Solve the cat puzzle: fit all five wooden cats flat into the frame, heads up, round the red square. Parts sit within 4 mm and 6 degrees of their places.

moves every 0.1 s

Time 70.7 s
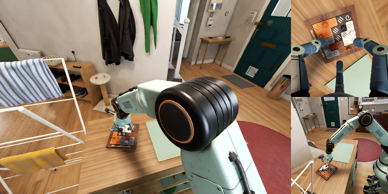C538 R467640356482594528577496563070t500457647i537521647m463522647e523533282

R510490486506500505500
R507493489504500504500
R504497494
R501499498
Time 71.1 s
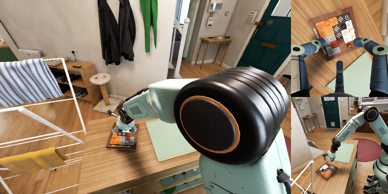C538 R470636351476591535578496563070t500457647i537521647m463522647e528527276

hold
hold
hold
hold
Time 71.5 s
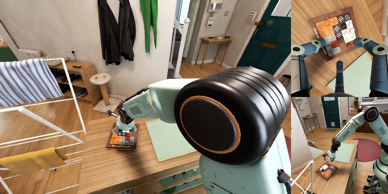C538 R470636351476591534578497563070t500457647i537521647m463522647e528527276

hold
hold
hold
hold
